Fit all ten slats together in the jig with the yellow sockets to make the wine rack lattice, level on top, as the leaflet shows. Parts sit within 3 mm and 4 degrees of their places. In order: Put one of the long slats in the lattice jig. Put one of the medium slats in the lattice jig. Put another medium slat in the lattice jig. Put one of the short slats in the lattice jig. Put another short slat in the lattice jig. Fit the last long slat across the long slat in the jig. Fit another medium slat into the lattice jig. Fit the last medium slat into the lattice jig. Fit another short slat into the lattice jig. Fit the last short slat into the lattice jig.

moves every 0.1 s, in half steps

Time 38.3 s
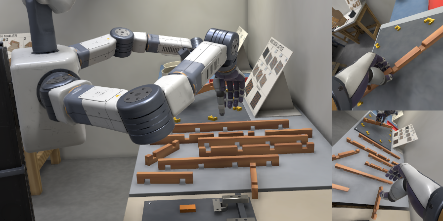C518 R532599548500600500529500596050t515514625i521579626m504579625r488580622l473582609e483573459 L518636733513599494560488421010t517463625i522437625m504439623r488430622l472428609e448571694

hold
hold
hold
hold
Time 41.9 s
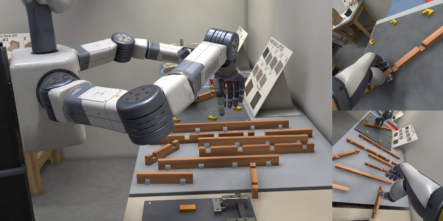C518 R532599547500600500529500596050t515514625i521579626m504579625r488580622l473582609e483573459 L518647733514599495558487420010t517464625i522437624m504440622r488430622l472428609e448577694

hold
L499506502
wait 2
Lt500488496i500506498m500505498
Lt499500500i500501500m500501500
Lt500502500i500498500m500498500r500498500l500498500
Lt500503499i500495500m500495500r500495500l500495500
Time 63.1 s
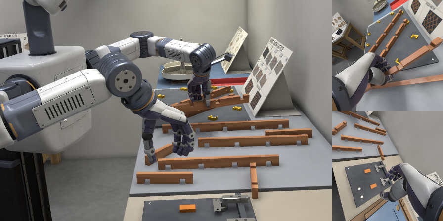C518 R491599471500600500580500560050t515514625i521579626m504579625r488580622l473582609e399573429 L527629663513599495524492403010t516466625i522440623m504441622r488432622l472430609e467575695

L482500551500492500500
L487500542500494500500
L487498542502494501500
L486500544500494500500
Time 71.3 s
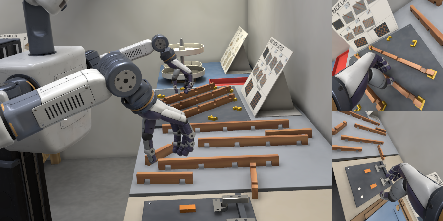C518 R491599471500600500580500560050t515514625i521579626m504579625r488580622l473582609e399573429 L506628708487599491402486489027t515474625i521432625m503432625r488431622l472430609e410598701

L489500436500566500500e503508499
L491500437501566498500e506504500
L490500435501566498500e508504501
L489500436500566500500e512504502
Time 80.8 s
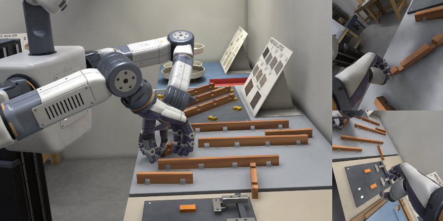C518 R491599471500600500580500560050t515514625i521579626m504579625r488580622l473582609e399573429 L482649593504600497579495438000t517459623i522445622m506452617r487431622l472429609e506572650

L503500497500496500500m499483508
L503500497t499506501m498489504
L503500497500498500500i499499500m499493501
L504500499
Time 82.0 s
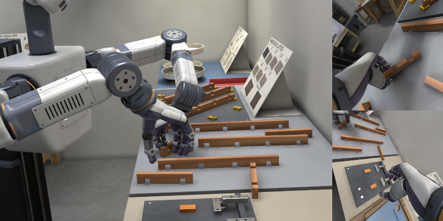C518 R491599471500600500580500560050t515514625i521579626m504579625r488580622l473582609e399573429 L493649607504600497580495441030t515476625i521431625m504430625r487430622l473428609e499572664

L527500537
L521500529
L513500517
L507500509
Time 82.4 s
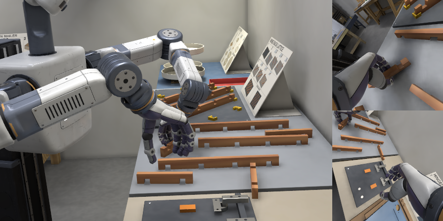C518 R491599471500600500580500560050t515514625i521579626m504579625r488580622l473582609e399573429 L498649613504600497580495441030t515476625i521431625m504430625r487430622l473428609e496572669

hold
hold
hold
Lt501488500i501505501m499506501
Lt502483498i501512497m500511496
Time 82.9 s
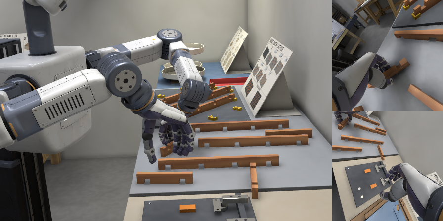C518 R491599471500600500580500560050t515514625i521579626m504579625r488580622l473582609e399573429 L498649614504600497580495441026t515473625i521432626m504432626r487430622l473428609e496572670

Lt502482497m500511496
Lt503480494i500511496m501511495
Lt503477492i499511496m501510495
Lt502477492m501510495
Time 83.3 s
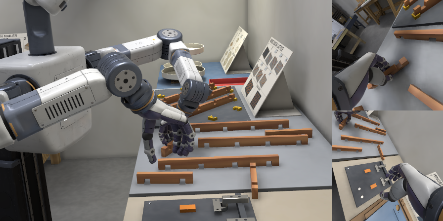C518 R491599471500600500580500560050t515514625i521579626m504579625r488580622l473582609e399573429 L498649614504600497580495441011t517464625i522438624m504439623r487430622l473428609e496572670

Lt500476491m500510495
hold
hold
L500482500
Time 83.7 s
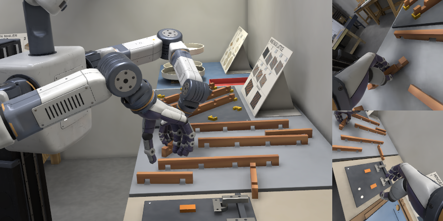C518 R491599471500600500580500560050t515514625i521579626m504579625r488580622l473582609e399573429 L498649614504600497580495441010t517464625i522438624m504439623r487430622l473428609e496572669

L500460500
L501434503500498500500
L504424508500490500500e480470520
L516430525498470499500
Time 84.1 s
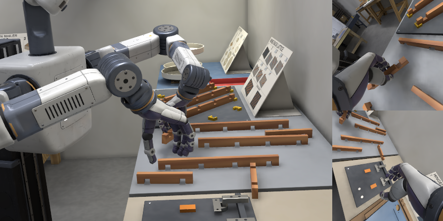C518 R491599471500600500580500560050t515514625i521579626m504579625r488580622l473582609e399573429 L499636615505600497583495445010t517464625i522438624m504439623r487430622l473428609e493568672

L529448544501450498500
L537468558501438498500
L538480558501436498500
L539488557499436497500
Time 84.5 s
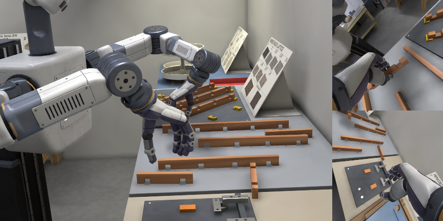C518 R491599471500600500580500560050t515514625i521579626m504579625r488580622l473582609e399573429 L505630625506600499597494478010t517464625i522438624m504439623r487430622l473428609e484569683

L540492555501436498500
L537496556501436498500e461514533
L537498556501436498500e462508529
L539500557501436498500
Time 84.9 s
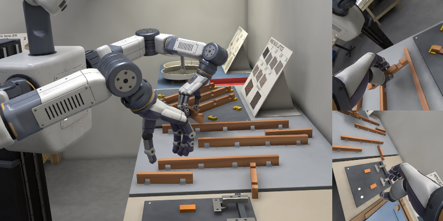C518 R491599471500600500580500560050t515514625i521579626m504579625r488580622l473582609e399573429 L514629638507600502595493529010t517464625i522438624m504439623r487430622l473428609e475572690

L539500557501436498500
L539500557501436498500
L539500557503436499500
L539500557503436499500
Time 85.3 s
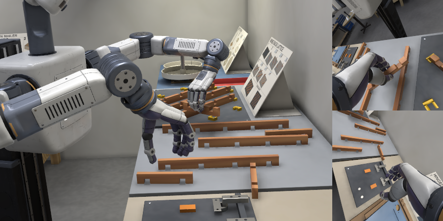C518 R491599471500600500580500560050t515514625i521579626m504579625r488580622l473582609e399573429 L522629649505600506573492568010t517464625i522438624m504439623r487430622l473428609e469575694

L539500557503436497500
L539500557503436497500
L539500557503436499500
L538500554501438498500
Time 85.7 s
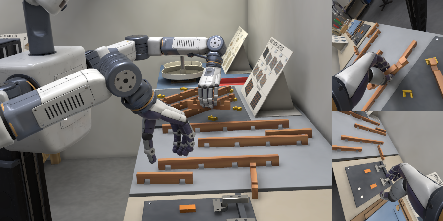C518 R491599471500600500580500560050t515514625i521579626m504579625r488580622l473582609e399573429 L530629661502600510536490593010t517464625i522438624m504439623r487430622l473428609e464577697

L539500557503436499500
L539500557503436499500
L541500557503436499500
L539504557503436499500
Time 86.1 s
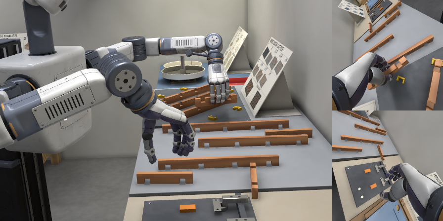C518 R491599471500600500580500560050t515514625i521579626m504579625r488580622l473582609e399573429 L538629673498599511491489599010t517464625i522438624m504439623r487430622l473428609e460579698

L539506557502436501500
L539510557502438501500
L539512557503440499500
L534520548503446499500
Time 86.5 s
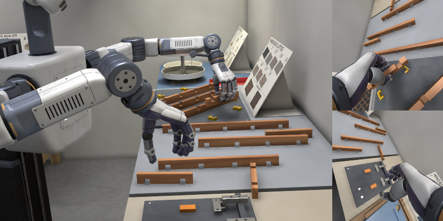C518 R491599471500600500580500560050t515514625i521579626m504579625r488580622l473582609e399573429 L545631684492599510450488586010t517464625i522438624m504439623r487430622l473428609e459580699

L526528539502454501500
L516540525502472501500
L507544511
L502536501501498498500
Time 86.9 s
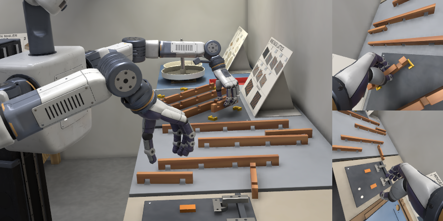C518 R491599471500600500580500560050t515514625i521579626m504579625r488580622l473582609e399573429 L548638689490599509436487576010t517464625i522438624m504439623r487430622l473428609e460580699

L499520497
hold
hold
hold
hold
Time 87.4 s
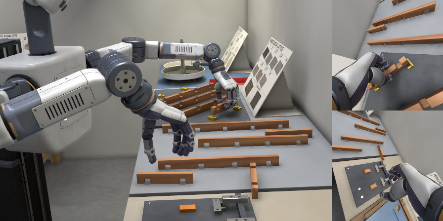C518 R491599471500600500580500560050t515514625i521579626m504579625r488580622l473582609e399573429 L548641688491599509436487576010t517464625i522438624m504439623r487430622l473428609e459580699

L502502501500502500500
L501504503499506502500
L499504502497506501500
L499504502497506501500
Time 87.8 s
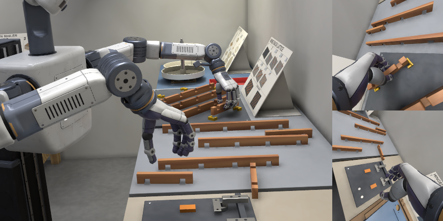C518 R491599471500600500580500560050t515514625i521579626m504579625r488580622l473582609e399573429 L548641689491599508439488578010t517464625i522437624m504439623r487430622l473428609e460580698

L499506502
L500508500
L500510500
L500510500
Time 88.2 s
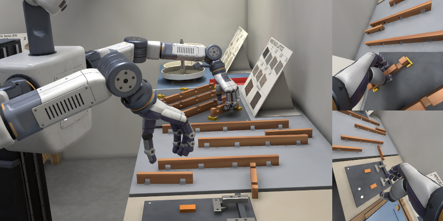C518 R491599471500600500580500560050t515514625i521579626m504579625r488580622l473582609e399573429 L548643689490599508440488579010t517464625i522437624m504439623r487430622l473428609e461580698

L500510500
L500510500
L500510500
L500510500
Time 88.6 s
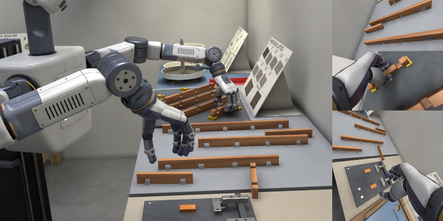C518 R491599471500600500580500560050t515514625i521579626m504579625r488580622l473582609e399573429 L548645689490599508440488579010t517464625i522438624m504439623r487430622l473428609e462580698

L500510500
L500510500500502500500
L497512501
L502500501500500500500
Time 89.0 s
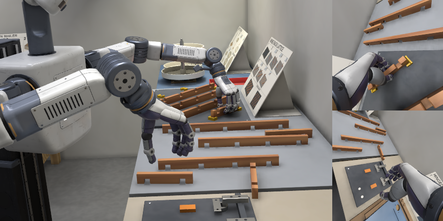C518 R491599470500600500580500560050t515514625i521579626m504579625r488580622l473582609e399573429 L548646689491599508440488579010t517464625i522438624m504440623r487430622l473428609e462580698

L500500500
hold
hold
hold
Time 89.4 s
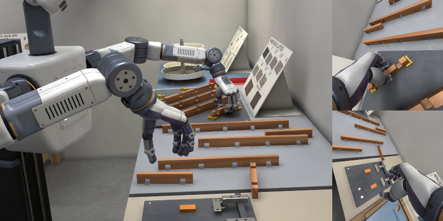C518 R491599471500600500580500560050t515514625i521579626m504579625r488580622l473582609e399573429 L548646689491599508440488579010t517464625i522438624m504440623r487430622l473428609e462580698

hold
L499500502t501478492i499510497m501509496
L497500501t500490497i500505498m500504498
Lt500501500i500499500m500499500
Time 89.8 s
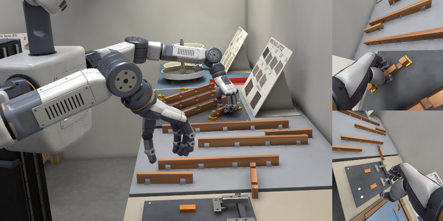C518 R491599471500600500580500560050t515514625i521579626m504579625r488580622l473582609e399573429 L548646689491599508440488579011t517464625i522437624m503439623r487430622l473428609e462580698

Lt500503500i500498500m500498500r500497500l500497500
Lt500504500i500496500m500496500r500495500l500495500
Lt499510499i500493501m500493501
Lt499508499m500494502r500501500l500501500
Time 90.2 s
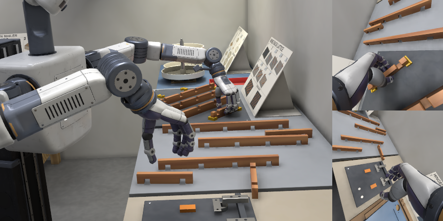C518 R491599471500600500580500560050t515514625i521579626m504579625r488580622l473582609e399573429 L548646689491599508440488579025t516472625i522431625m503433624r487426622l473424609e461580698

Li499498501m500499502r500506500l500505500
Lt499501500i499503500m500501501l500506500
hold
Li500502500
Lm501499500
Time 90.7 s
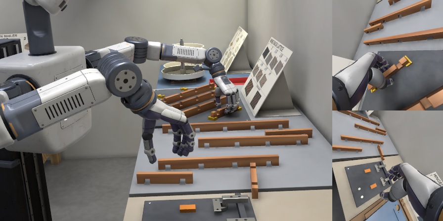C518 R491599471500600500580500560050t515514625i521579626m504579625r488580622l473582609e399573429 L548646689491599508440488579027t515475624i521433625m503433625r487432622l473430609e461580698

L500498500
L500492500
L500480500
L500466500
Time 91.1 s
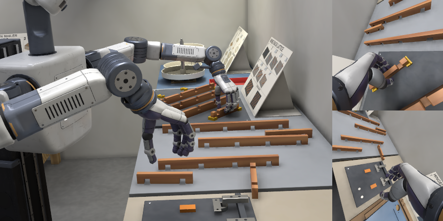C518 R491599471500600500580500560050t515514625i521579626m504579625r488580622l473582609e399573429 L548643689491599508440488579027t515475625i521433625m504432625r487432622l473430609e461580698

L500452500
L500454500
L501462498
L501474498
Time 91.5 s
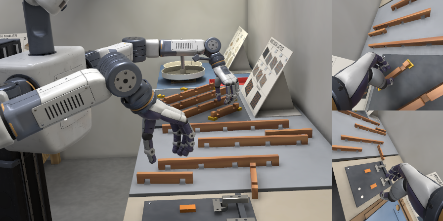C518 R491599471500600500580500560050t515514625i521579626m504579625r488580622l473582609e399573429 L548635689491599508440488579027t515475625i521433625m504432625r487432622l473430609e460580698

L500484500
hold
hold
hold
L501488485499498502500
